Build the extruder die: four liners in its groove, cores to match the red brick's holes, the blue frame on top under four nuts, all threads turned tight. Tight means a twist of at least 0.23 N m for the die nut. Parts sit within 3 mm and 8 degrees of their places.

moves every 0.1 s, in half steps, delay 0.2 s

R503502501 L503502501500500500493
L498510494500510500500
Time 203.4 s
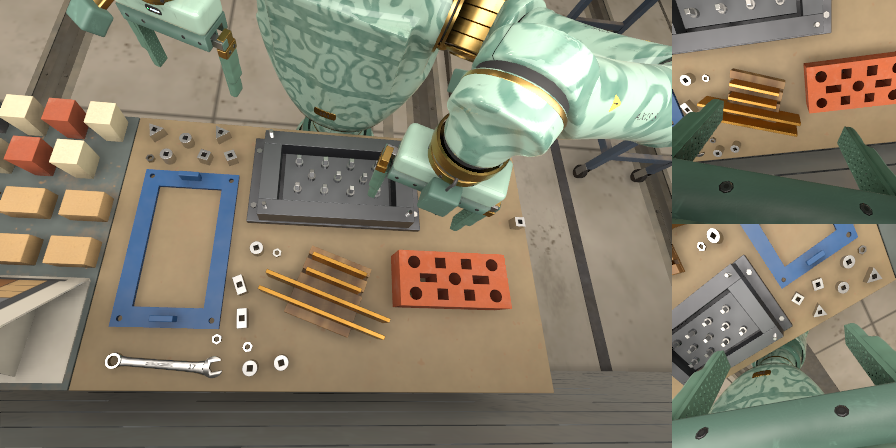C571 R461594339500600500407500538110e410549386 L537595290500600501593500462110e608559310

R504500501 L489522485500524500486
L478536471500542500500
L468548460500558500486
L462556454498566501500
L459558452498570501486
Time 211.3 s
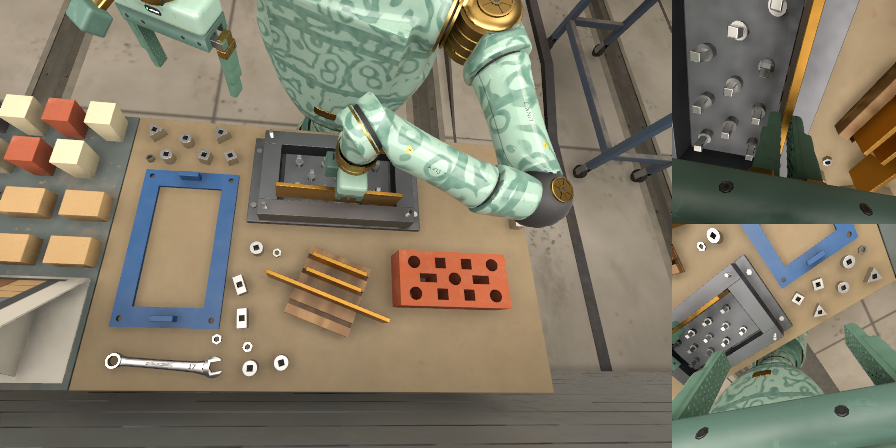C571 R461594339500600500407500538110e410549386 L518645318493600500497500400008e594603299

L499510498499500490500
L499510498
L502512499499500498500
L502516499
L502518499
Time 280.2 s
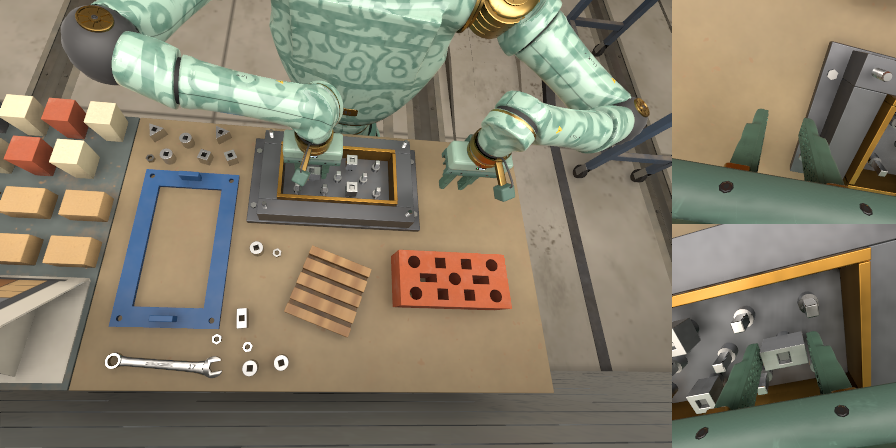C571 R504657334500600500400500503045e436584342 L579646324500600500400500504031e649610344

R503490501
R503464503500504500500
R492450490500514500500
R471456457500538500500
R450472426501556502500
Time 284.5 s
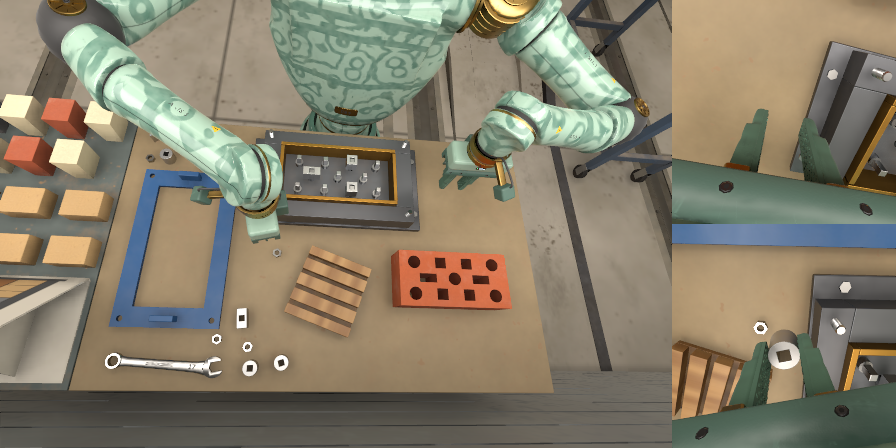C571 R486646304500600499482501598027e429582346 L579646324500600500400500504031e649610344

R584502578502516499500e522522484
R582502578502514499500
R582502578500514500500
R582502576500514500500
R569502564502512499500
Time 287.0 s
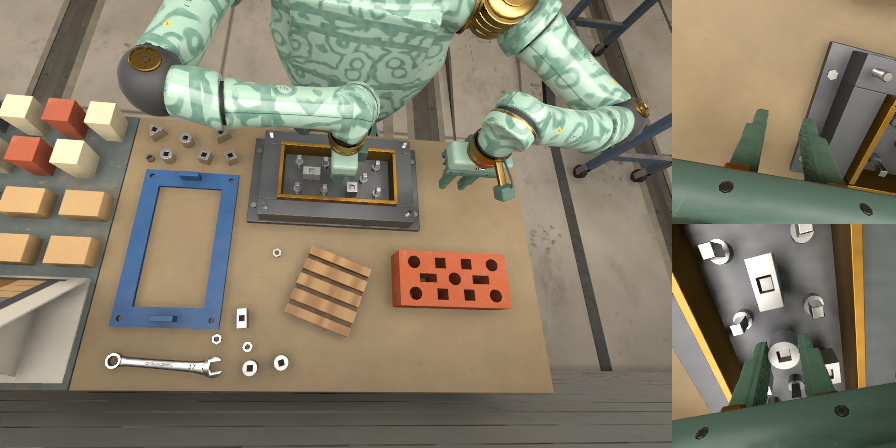C571 R518656334500600500503500600027e449592336 L579646324500600500400500504031e649610344

hold
R503500501
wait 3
R503502501500500500510
R503502501500500500508
hold
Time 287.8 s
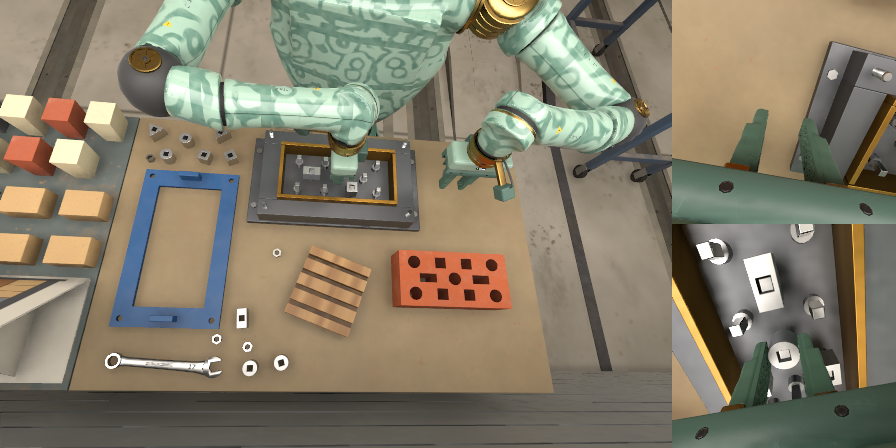C571 R518656334500600500503500600030e449592336 L579646324500600500400500504031e649610344

hold
R503490501
R503464501500502500500
R487450504500508500500
R451460510500518500500
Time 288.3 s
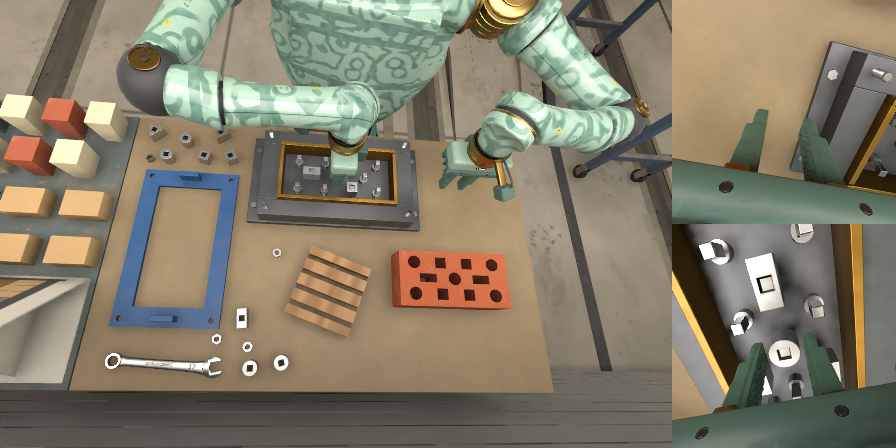C571 R518652334501600500503500600035e449590337 L579646324500600500400500504031e649610344

R416478513500524500500
R397496515501526502500
R394506516501526502500
R394512518501524502500
R394512518501524502503
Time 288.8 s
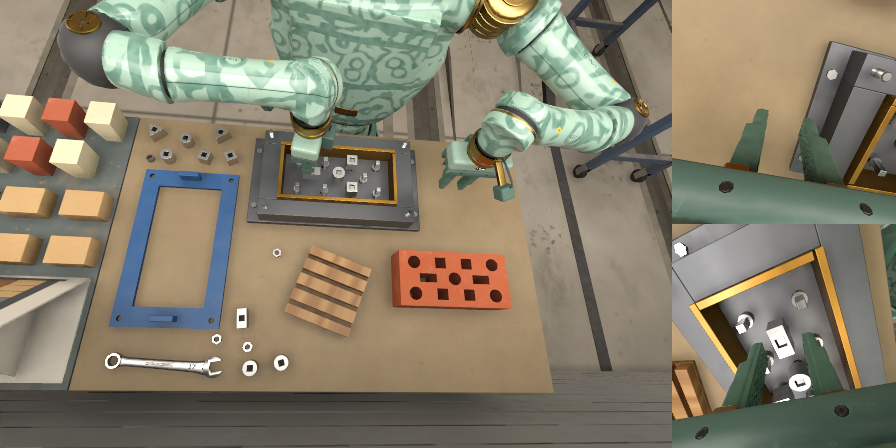C571 R496647337501600500524500597035e427587347 L579646324500600500400500504031e649610344

R392512517501524502500
R392512517501526502500
R392512518501526502500
R392512518501524502500
R392512517501524502500
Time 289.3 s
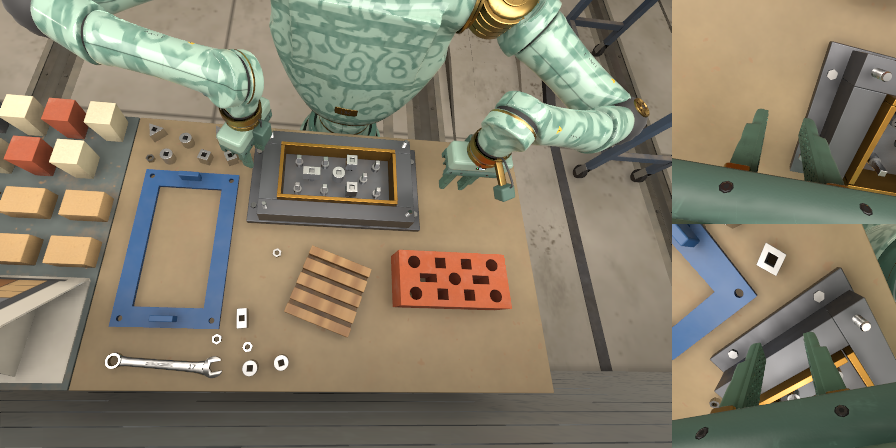C571 R467650341501600500545500589038e404589372 L579646324500600500400500504031e649610344

R390512517501526502500
R390512517501526502500
R392512518501524502500
R392512518501524502500
R403516517501524502500
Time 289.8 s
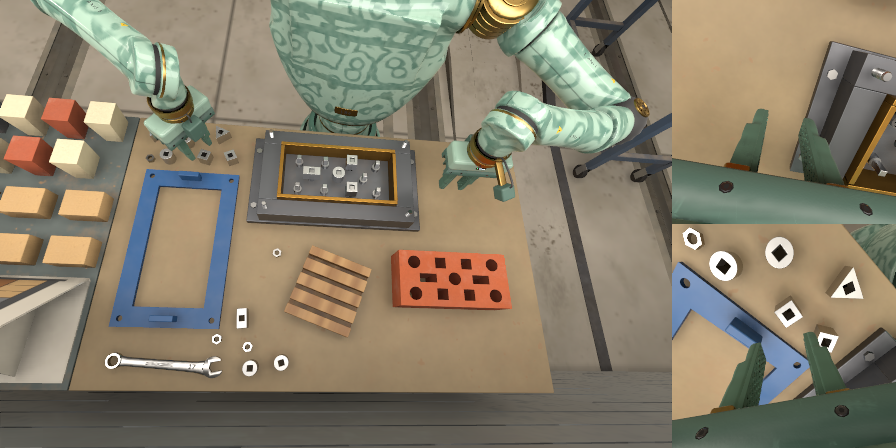C571 R438652345501600500565500576038e393591401 L579646324500600500400500504031e649610344

R428526513501520502500
R458530507501514502500
R482518504501508502500
hold
hold
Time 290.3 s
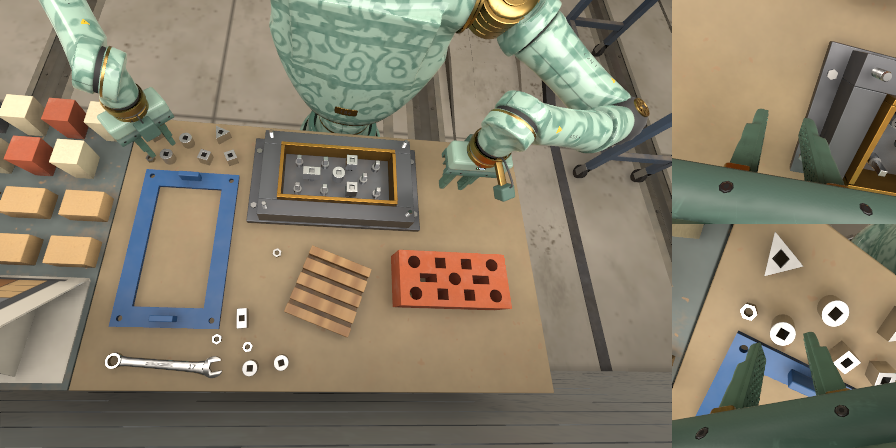C571 R421658347501600500576499565038e393593413 L579646324500600500400500504031e649610344

hold
hold
R504502501500508500500
R504504501500516500500
R504506501501522502500
R503510503501524502500
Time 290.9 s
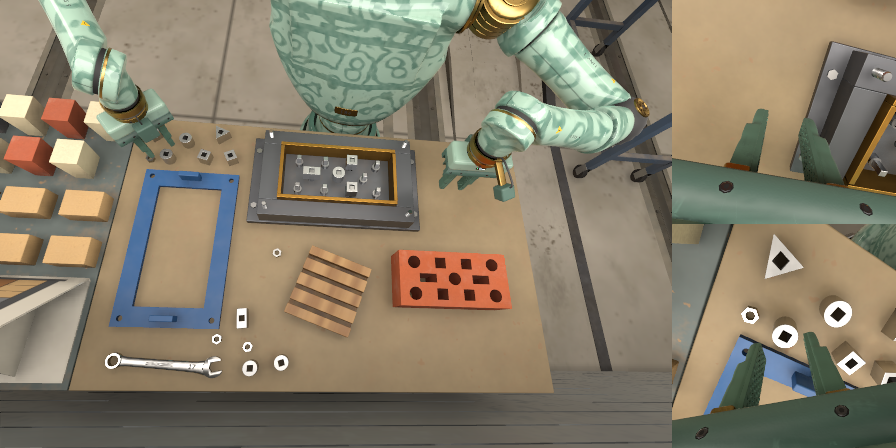C571 R421658347501600500580500561038e393593413 L579646324500600500400500504031e649610344

R503518503498518501500
R503528503498510501500
R503536501
R503538501
R504524501500500500500
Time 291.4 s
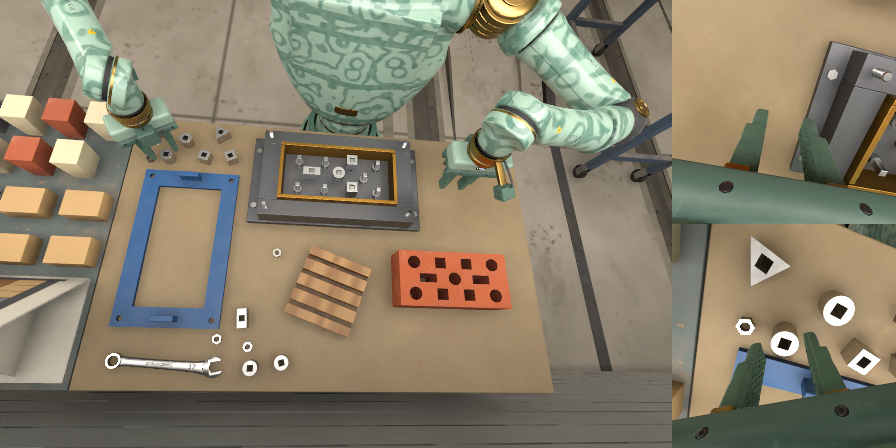C571 R421664347500600500587500549038e393594412 L579646324500600500400500504031e649610344

hold
hold
R503500503500500500484
hold
hold
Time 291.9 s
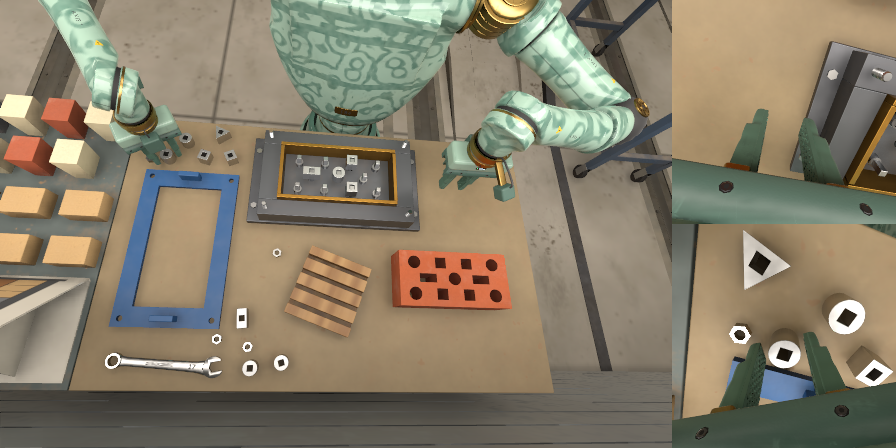C571 R421667347500600500587500549027e393594412 L579646324500600500400500504031e649610344

hold
R503500501500500500492
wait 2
R504474501
R509444501
R524422496
R543416490
R568432482
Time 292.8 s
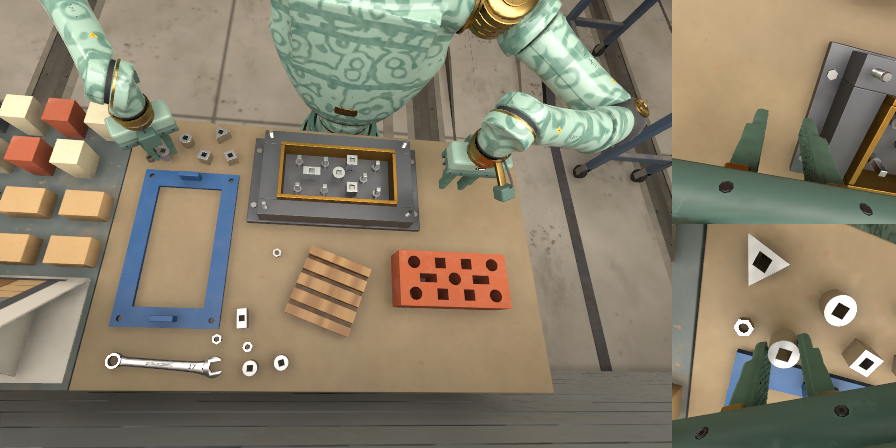C571 R422659347500600500587500549027e393593412 L579646324500600500400500504031e649610344

R587454478e506484429
R599476474e511482417
R603492473500502500500
R604500472
R604500472
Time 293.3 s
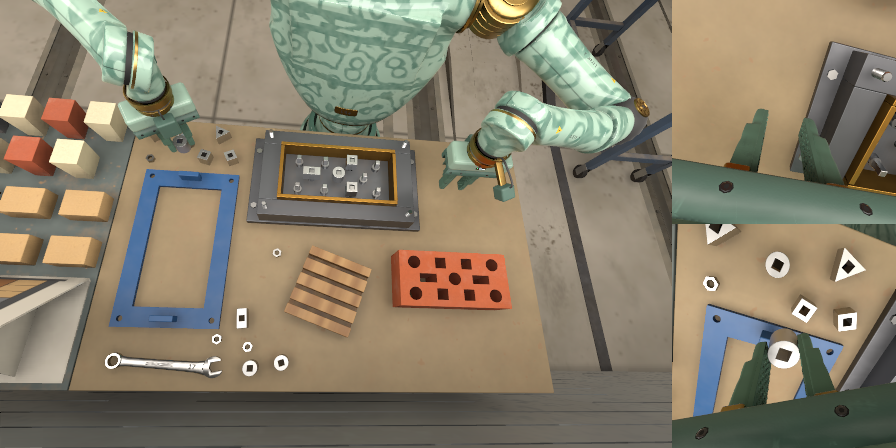C571 R442646341499600500587501549027e395589391 L579646324500600500400500503031e649610343

R604500472
R604502472
R604502472
R604502472
R604502472
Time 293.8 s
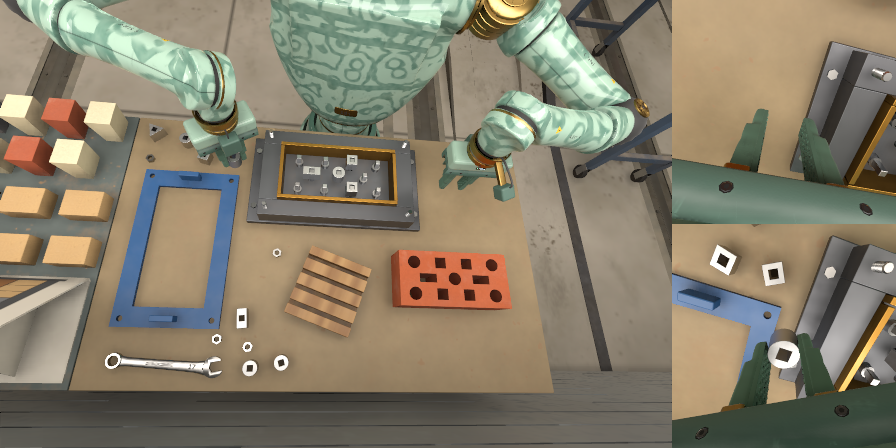C571 R469646334499600500588501548027e409588364 L579646324500600500400500504031e649610343

R601502473
R583500477499502498500
R564500483
R537502492
hold
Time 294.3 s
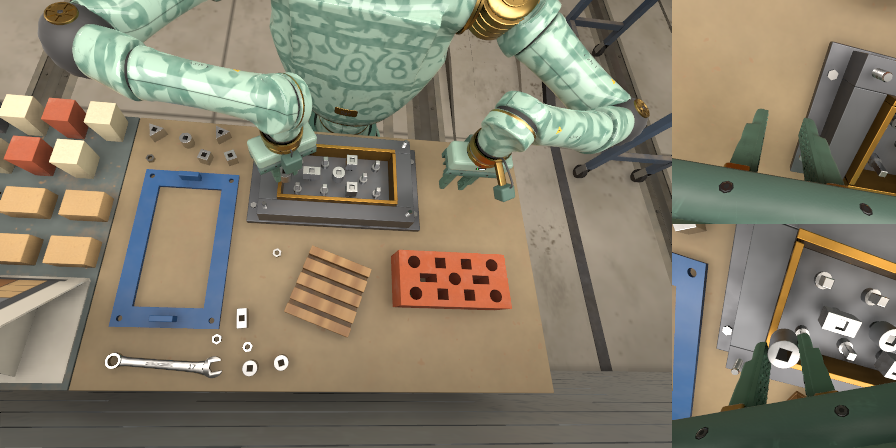C571 R493645327499600501588500548027e428589346 L579646324500600500400500504031e649610343

hold
hold
hold
R503512501
R501524504
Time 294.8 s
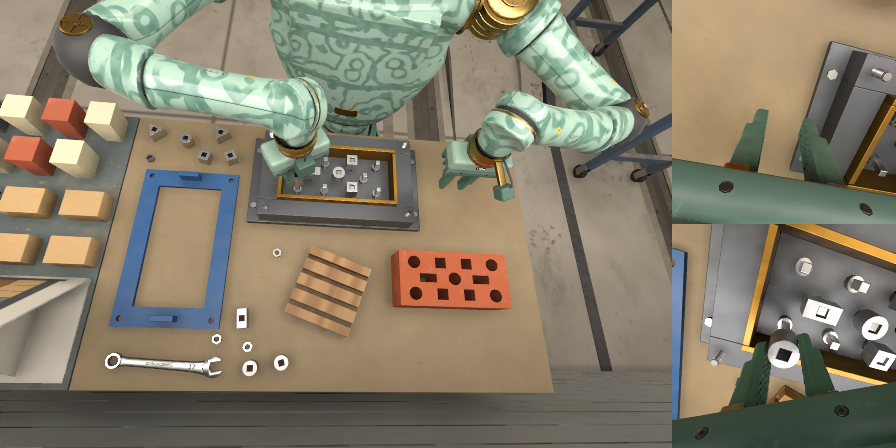C571 R496646326500600500588500548027e429590346 L579646324500600500400500504031e649610343

R501522504
R503516503
R503512501
R503510501
R503514501
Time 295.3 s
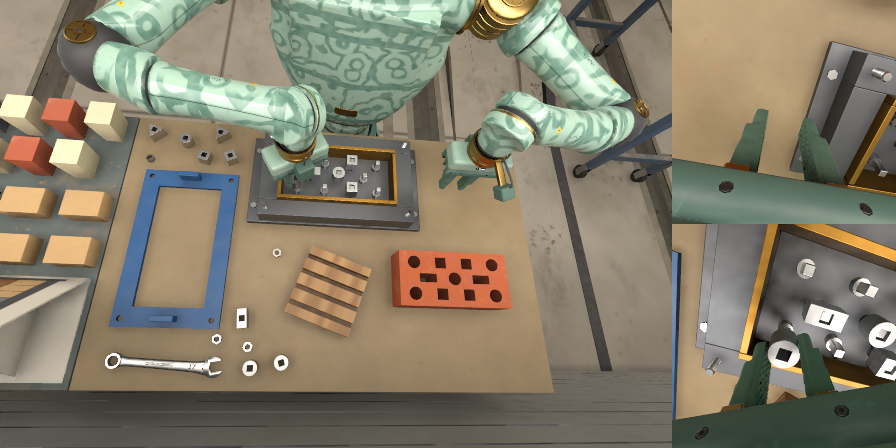C571 R496650326500600500588500548027e429592346 L579646324500600500400500504031e649610343

R503518503
R501522502
R501522502
R500518500
R501514502
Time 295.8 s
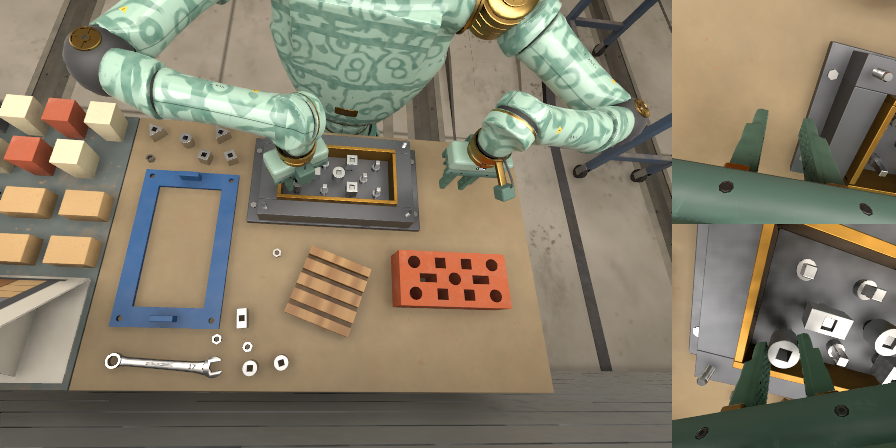C571 R496654326500600500588500548027e429595346 L579646324500600500400500504031e649610343

R501510502
hold
hold
R503500501500500500500
hold
hold
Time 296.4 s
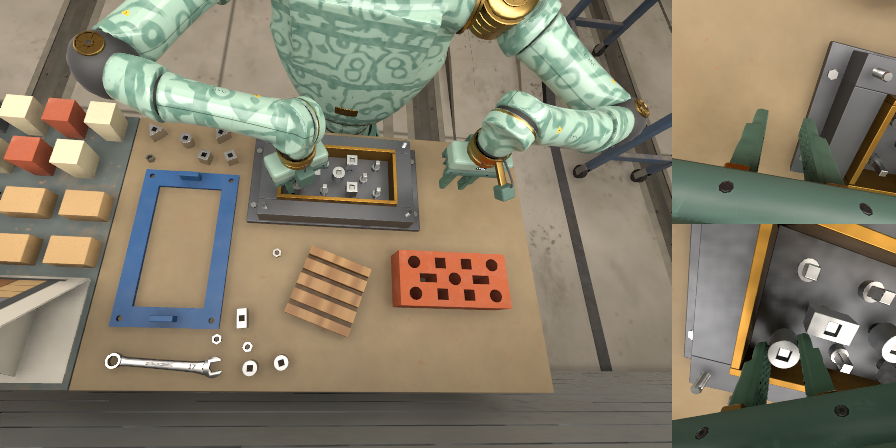C571 R496656326500600500588500548027e429596346 L579646324500600500400500504031e649610343

hold
R501502502500500500510
R501502502500500500508
hold
hold
R504490501
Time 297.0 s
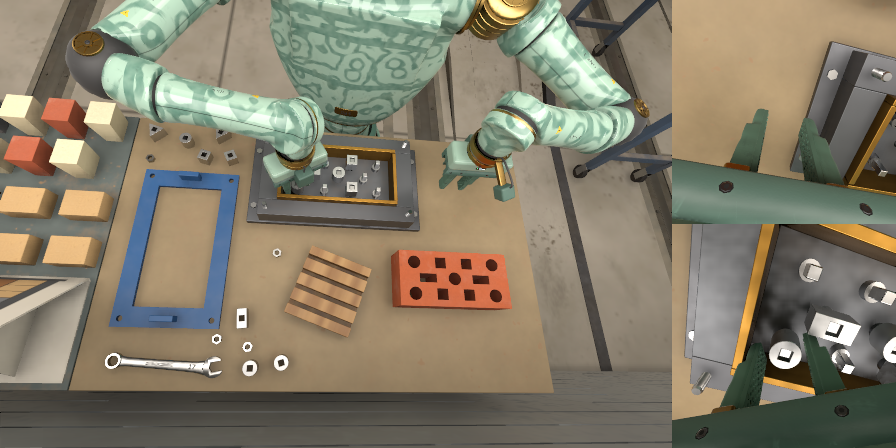C571 R496656326501600500588499548035e428596346 L579646324500600500400500504031e649610343

R503466501501502502500
R492452507501510502500
R463460516498522501500
R433478528500530500503
R414498534500532500500
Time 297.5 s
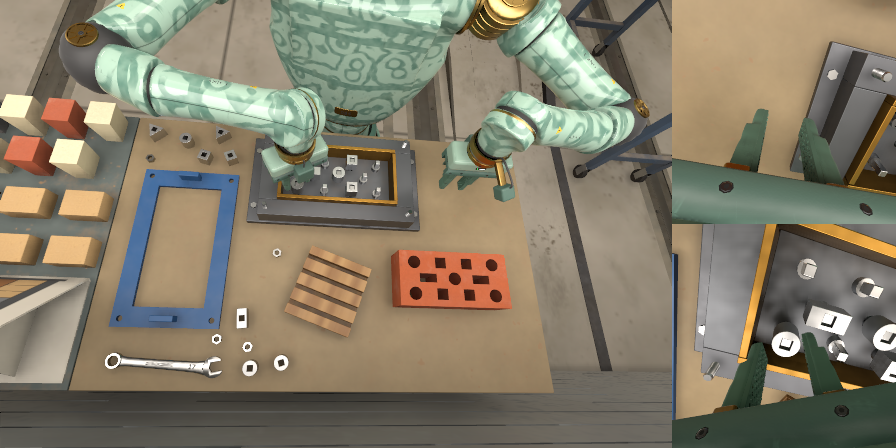C571 R494649327500600500590500543035e425591348 L579646324500600500400500504031e649610343

R406512539500534500500
R402518541501534502500
R402518543501532502500
R402518543501532502500
R402518541501534502500
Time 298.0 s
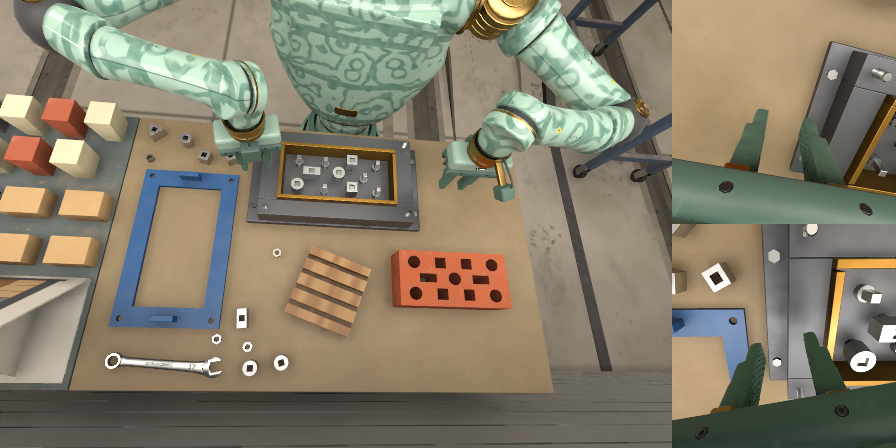C571 R469649336500600499599500514038e404593371 L579646324500600500400500504031e649610344

R402518541503534501500
R413520537503530501503
R440530528501526502500
R467532515501518502500 L504504501
R487518506501508502500
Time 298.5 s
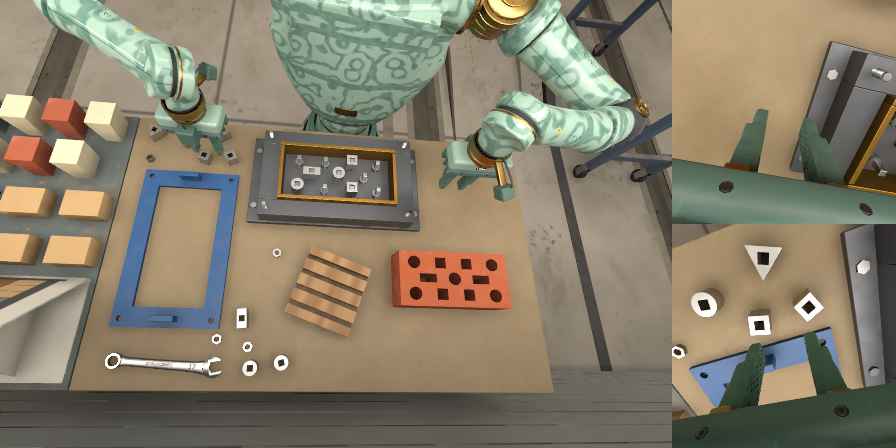C571 R444654346501600500599499484041e394595398 L579646324500600500400500504031e649610344

hold
hold
hold
hold
R506508504500506500500
R507518508500512500500
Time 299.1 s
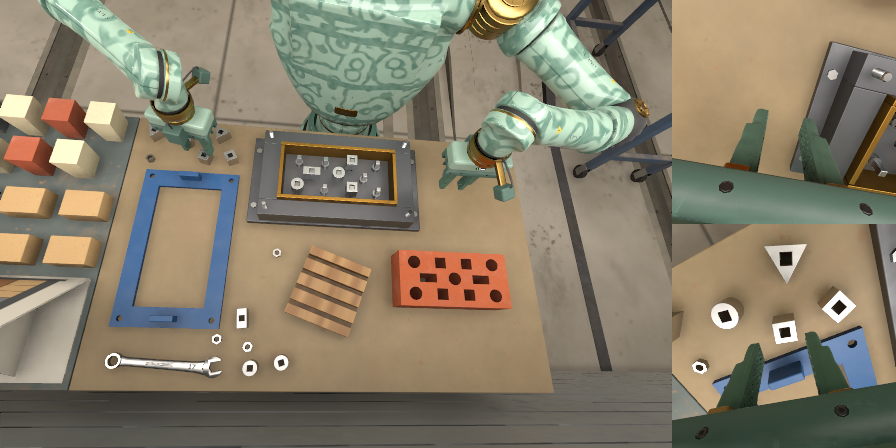C571 R441657347500600500598500478041e393595400 L579646324500600500400500504031e649610343

R506528506
R504534505
R503538503
R503534501
R503520501
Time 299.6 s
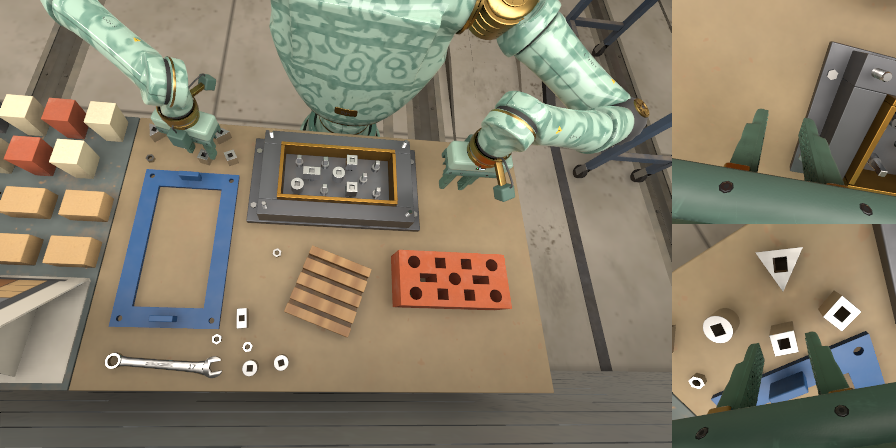C571 R442664348500600500596500473041e394598399 L579646324500600500400500504031e649610343

hold
hold
R504500501498500501477
hold
hold
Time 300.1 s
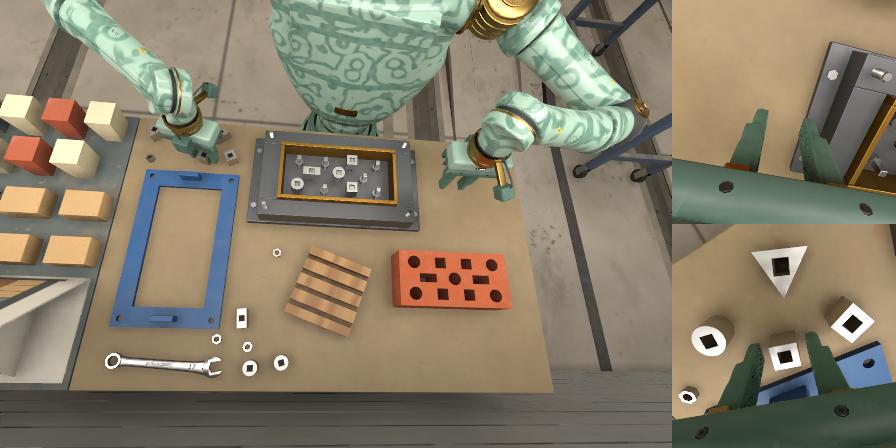C571 R442667348500600500596500473041e394598399 L579646324500600500400500504031e649610343

hold
hold
R503500501500500500492
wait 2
R505470503500498500500
R511438501502496499500
R530418494503494501500
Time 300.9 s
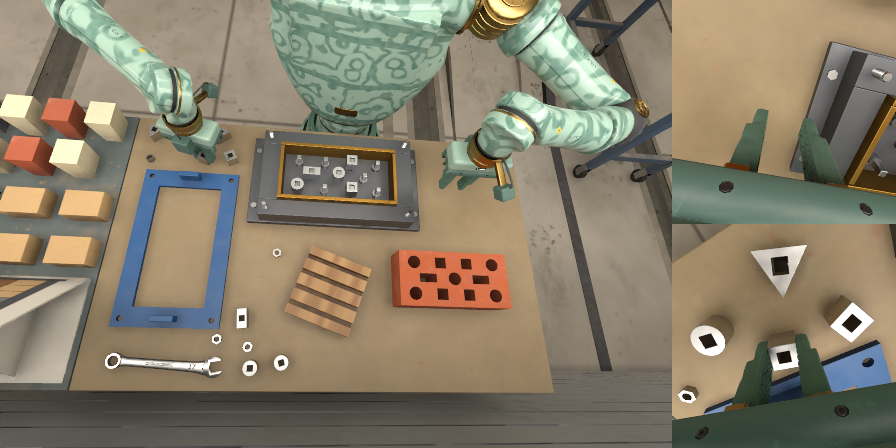C571 R442665348500600499596500474023e394598400 L579646324500600500400500504031e649610343

R550416486503490501500
R577434477500488500500e518478427
R596460471500490500500
R605482468500490500500
R611494466501490497500
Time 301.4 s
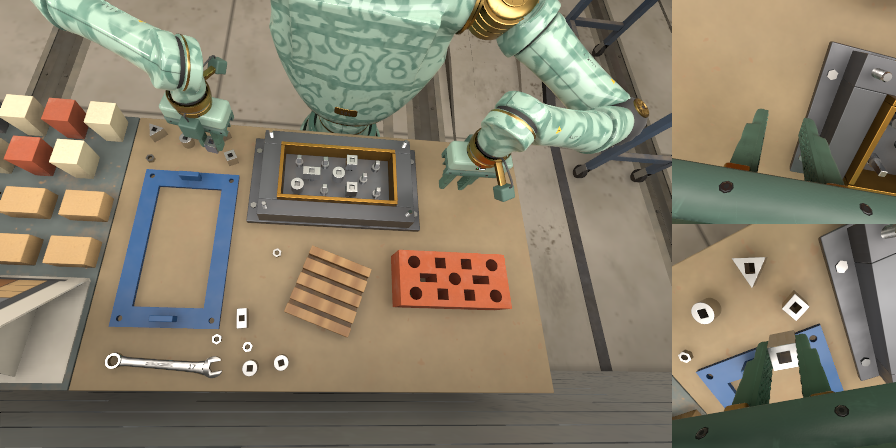C571 R457647343499600500598501481023e398592382 L579646324500600500400500503031e649610343

R611500468499492498500
R610500468499492498500
R609502466499492498500
R611502466499492498500
R609502466500492500500
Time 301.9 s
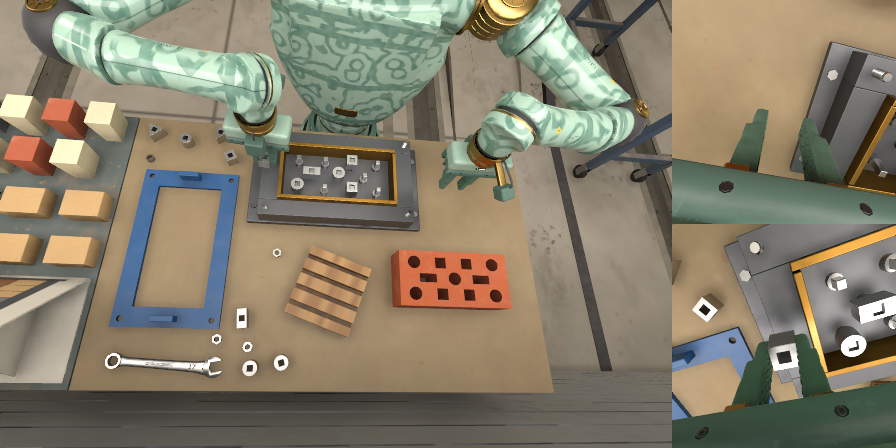C571 R485646334500600501599500490023e418593354 L579646324500600500400500504031e649610343

R605502468500492500500
R590502473497492499500
R569502479497494499500
R539502489
hold
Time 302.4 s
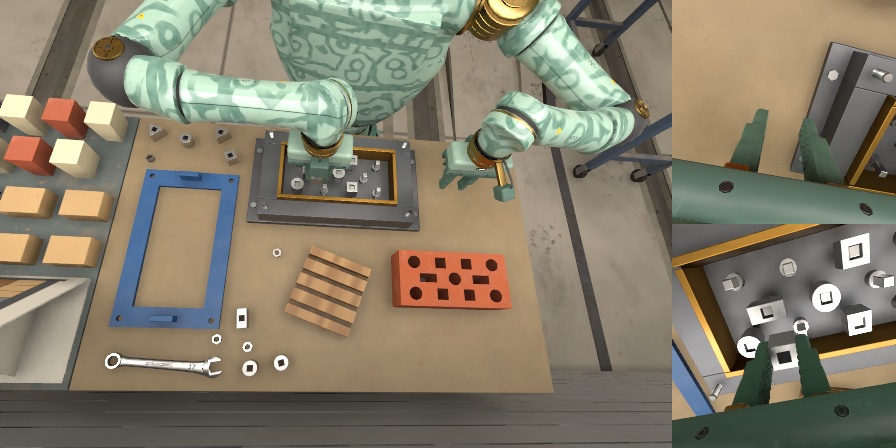C571 R509646326499600501600501496023e441593339 L579646324500600500400500504031e649610343

R503500501499500498500
hold
hold
hold
R503514501
R505524503500498500500
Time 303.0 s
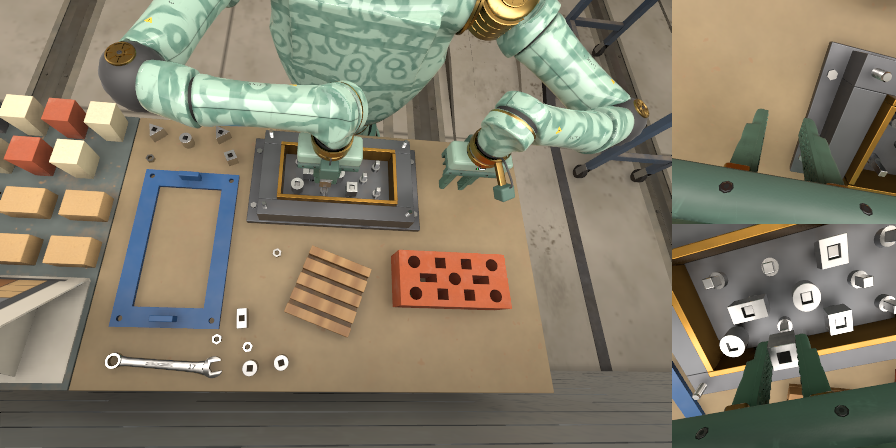C571 R511646326500600500600500497023e442593339 L579646324500600500400500504031e649610343

R505522503
R503514501
R503512501
R503512501
R503514501
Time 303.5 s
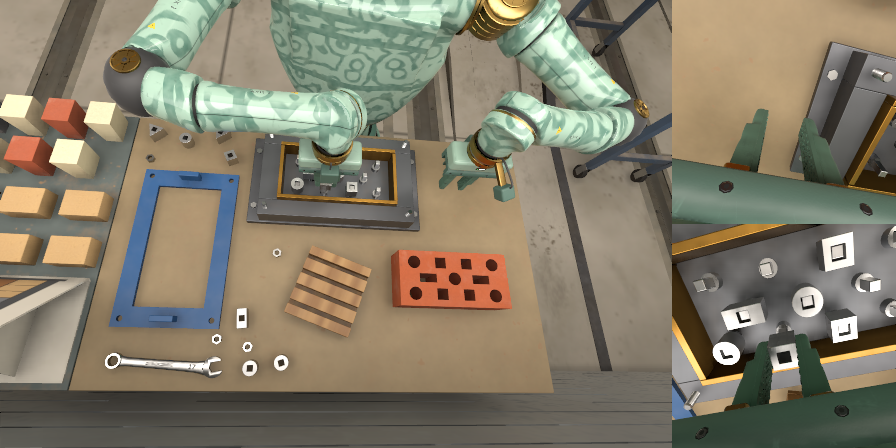C571 R511650326500600501600500498023e442596339 L579646324500600500400500504031e649610343

R503516501
R503520501498500501500
R503522501
R503520501
R503514501
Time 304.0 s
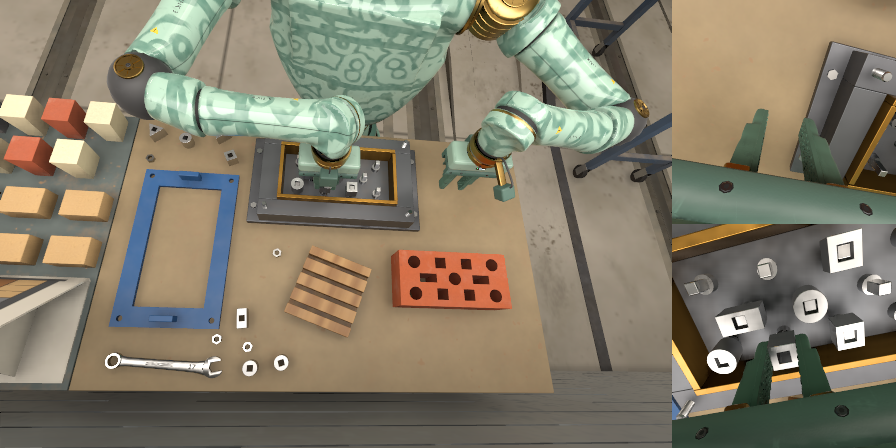C571 R511655326500600500600500498023e442599339 L579646324500600500400500504031e649610343

R502508499
hold
hold
R502502499
hold
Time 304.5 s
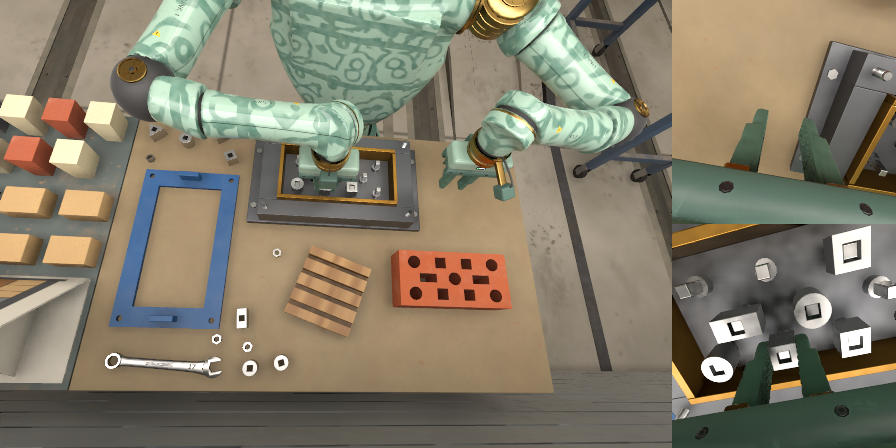C571 R511656326500600500600500498023e442600339 L579646324500600500400500504031e649610343

hold
hold
R503500501
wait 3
R503500501500500500510
R503502501500500500508
R503502501
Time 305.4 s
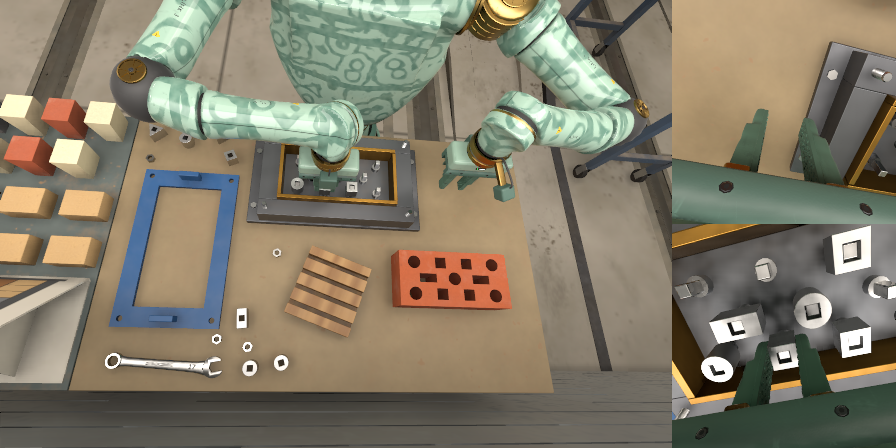C571 R511656326500600500600500498023e442599339 L579646324500600500400500504031e649610343

R503486501
R503458501500498500500
R480450511500492500500
R445462524501486502503
R419482535501482502500
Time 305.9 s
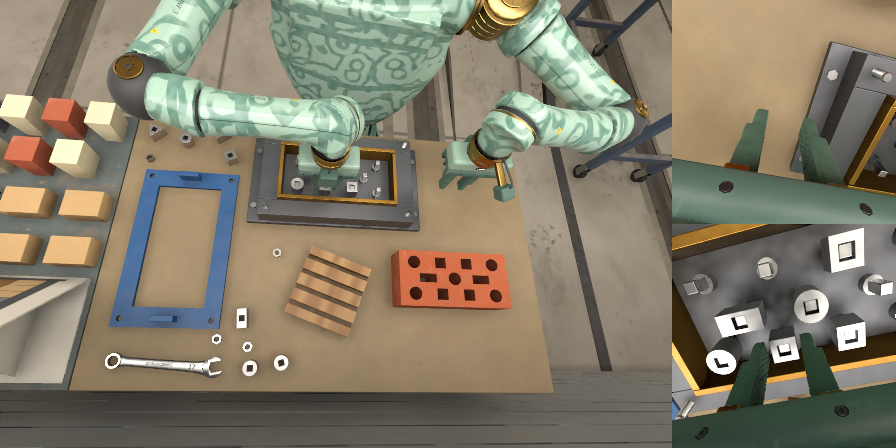C571 R511651326500600500600500499031e440595339 L579646324500600500400500504031e649610343

R406500541500480500500
R402510543500482500500
R400510543501482502503
R400510543503482501500
R400512543503482501500
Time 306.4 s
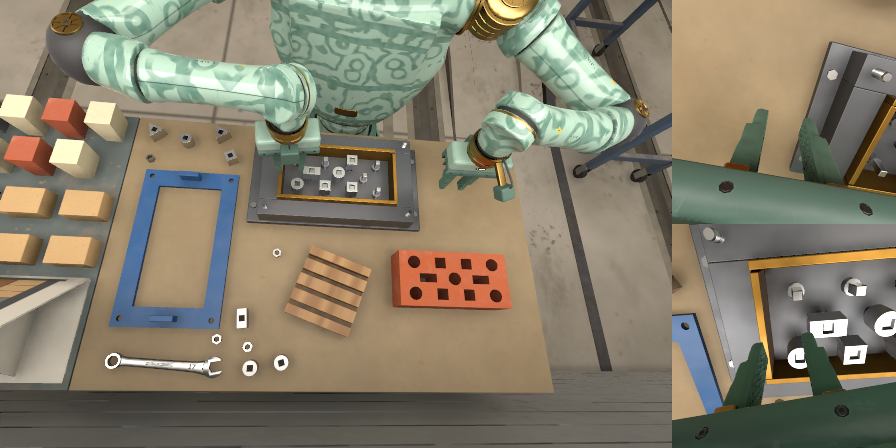C571 R487648335501600499599500515037e416592355 L579646324500600500400500504031e649611343

R402514543501482502500
R405518544501480502503
R425528535501482502500
R456544521501486502500
R482540510501490502500
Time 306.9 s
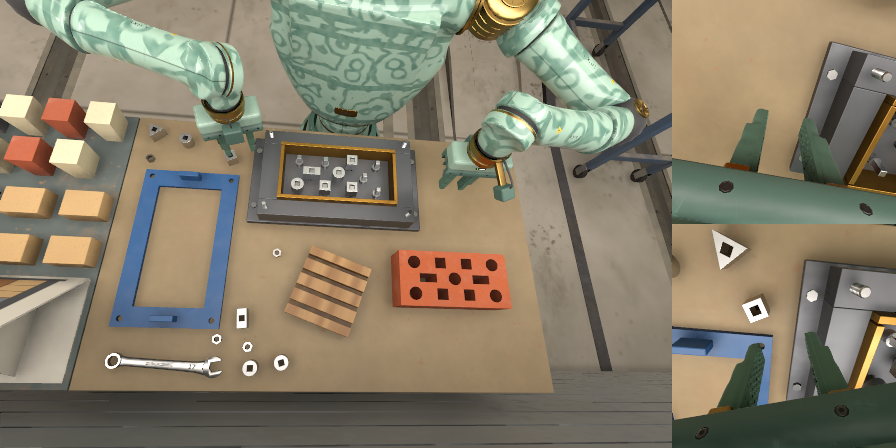C571 R460651346501600500595499532040e398592383 L579646324500600500400500504031e649610343

R497520503
hold
hold
hold
R503502503
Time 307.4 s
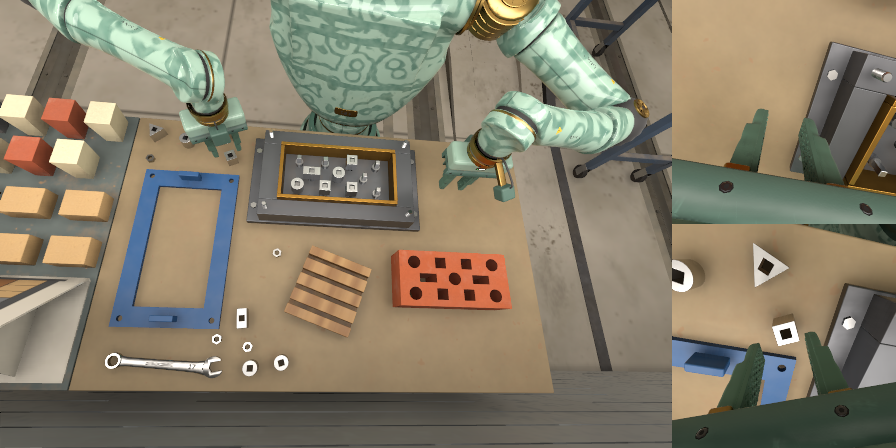C571 R456657348500600500593500538040e397594386 L579646324500600500400500504031e649610343

R504508505500496500500
R504518507500492500500
R506528504500492500500
R505534503
R503536503
R501532502
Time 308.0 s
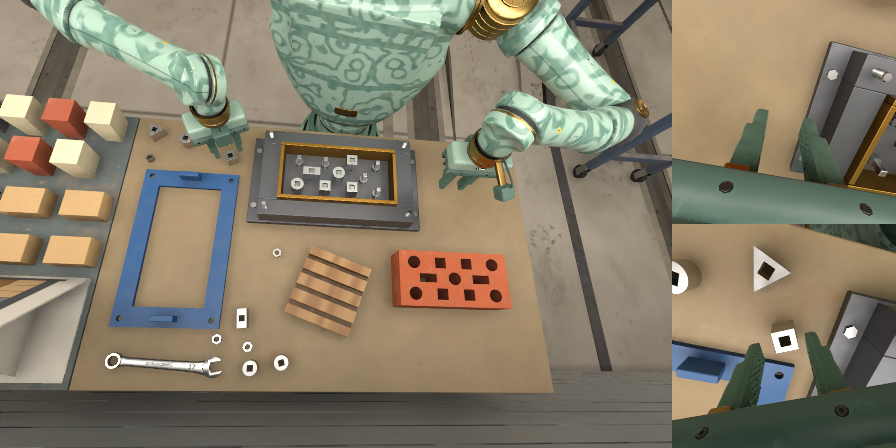C571 R457662349500600500591500542040e397596385 L579646324500600500400500504031e649610343

R503520501
hold
hold
R503500501501500502478
hold
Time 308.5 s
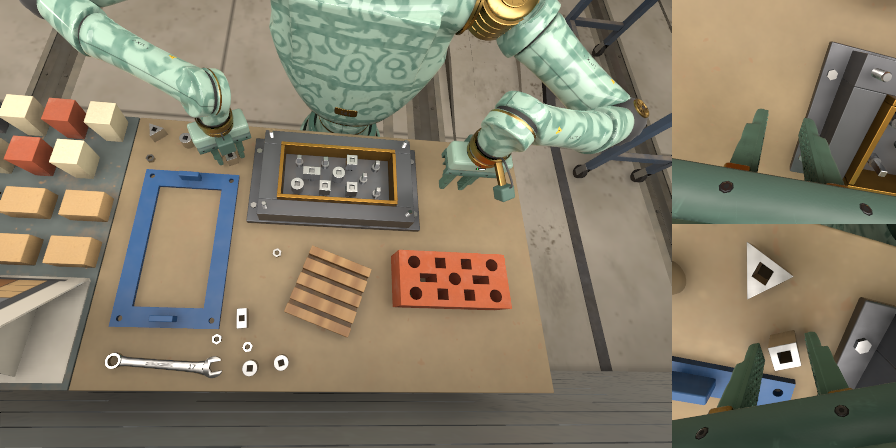C571 R457667349500600500591500542040e397598385 L579646324500600500400500504031e649610343

hold
hold
hold
R505500503500500500492
hold
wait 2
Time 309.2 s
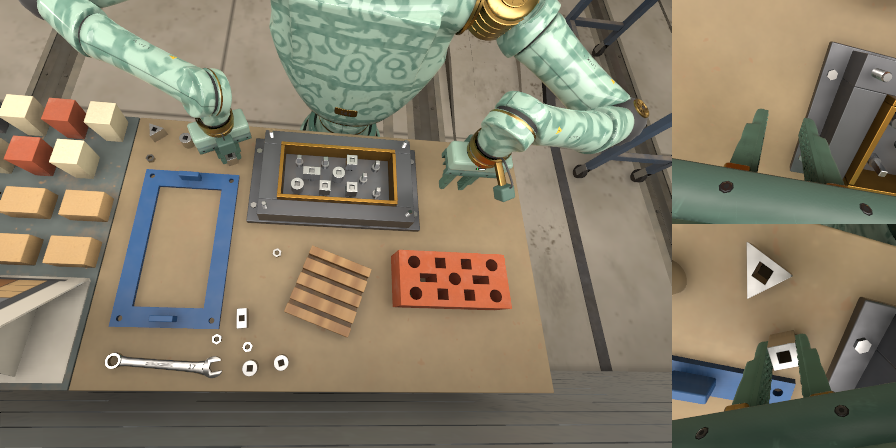C571 R457667349500600500591500542023e397598385 L579646324500600500400500504031e649610343

R504474501500504500500
R509444501497510499500
R525424498497516499500
R544418498500520500500
R570432494503522501500
R590454492502524499500e540482422
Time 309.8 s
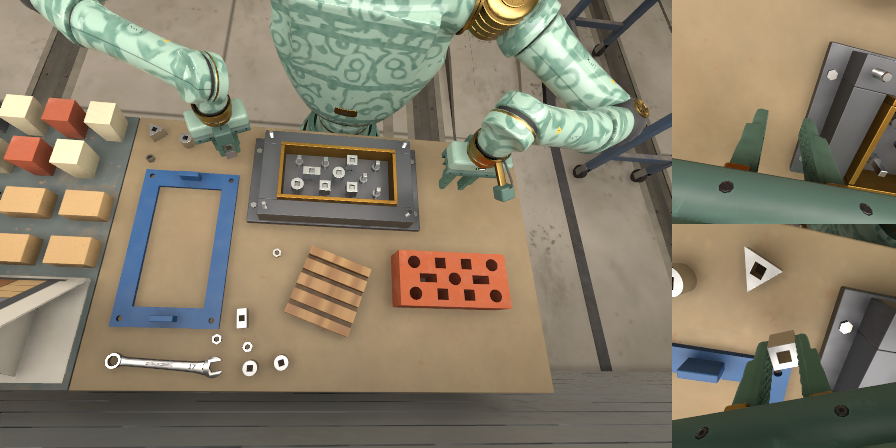C571 R460654348500600499594500534023e399593381 L579646324500600500400500504031e649610343

R602476490500522500500
R606492490500520500500
R608500490499518498500
R608502490499518498500
R608502490499518498500
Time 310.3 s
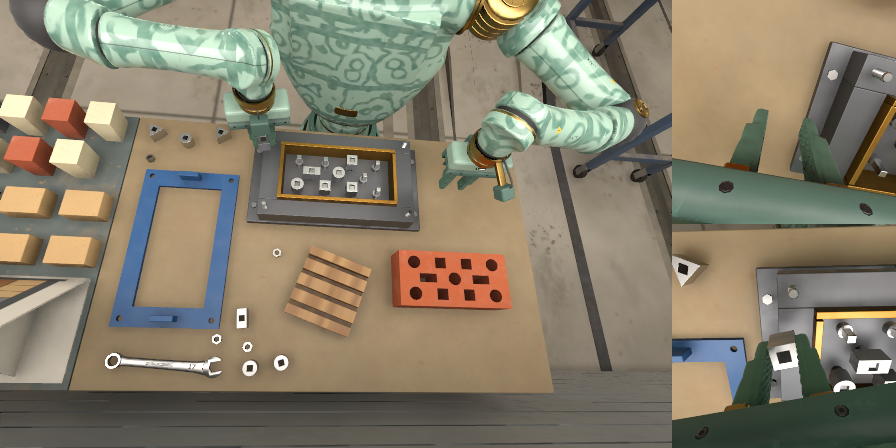C571 R484646346499600500599501514023e417591354 L579646324500600500400500504031e649610343

R604502489499518498500
R588502492499514498500
R566502495499512498500
R537502496
hold
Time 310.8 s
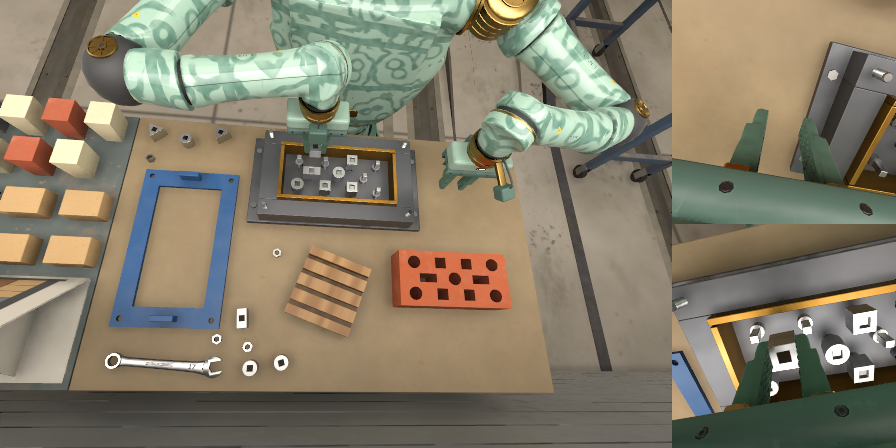C571 R509646343500600500600500499023e441594339 L579646324500600500400500504031e649610343

hold
hold
hold
R503512503
R503522503499500503500
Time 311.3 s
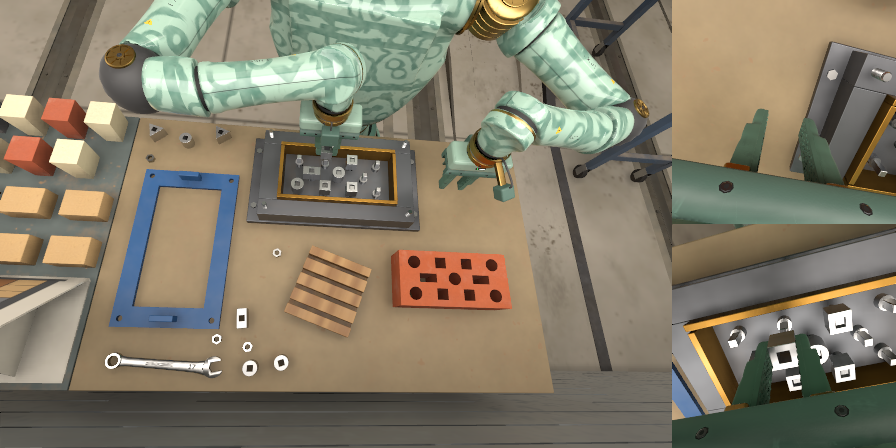C571 R511646343501600500600499497023e442594339 L579646324500600500400500504031e649610343

R503520503
R504514501
R503512501
R503512501
R503514501
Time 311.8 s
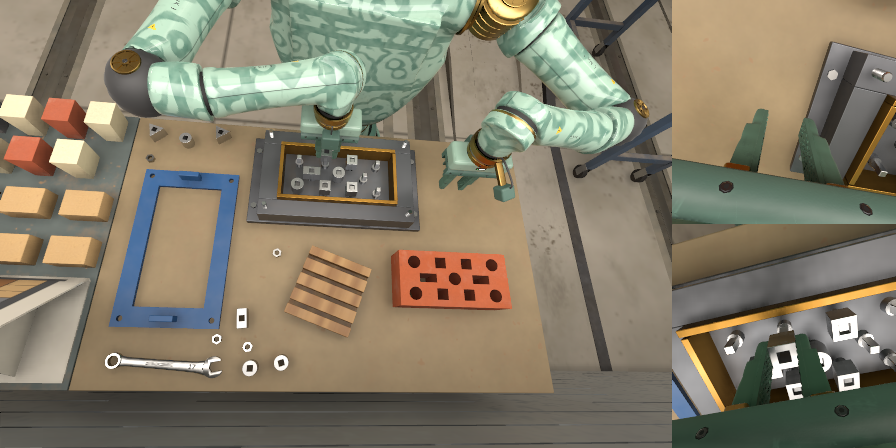C571 R512650343500600500600500497023e442597339 L579646324500600500400500504031e649610343

R503518501
R503520501
R502520499
R502518499
R502516499
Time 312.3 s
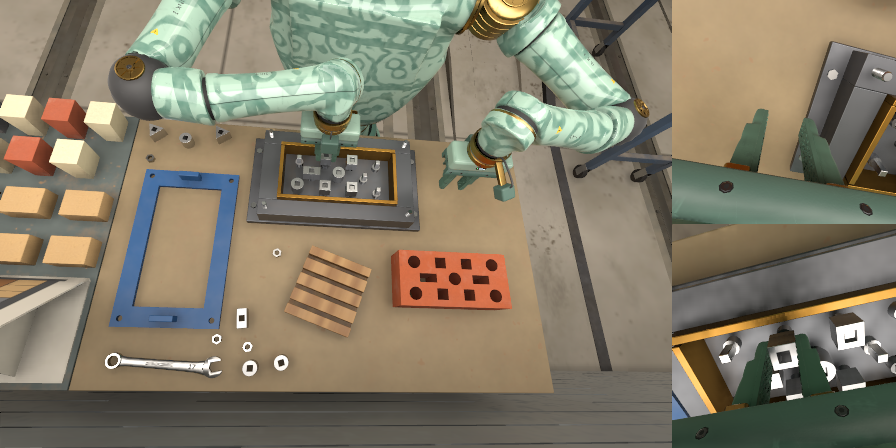C571 R512654343500600500600500497023e442600339 L579646324500600500400500504031e649610343

hold
hold
R503500501
hold
hold
hold
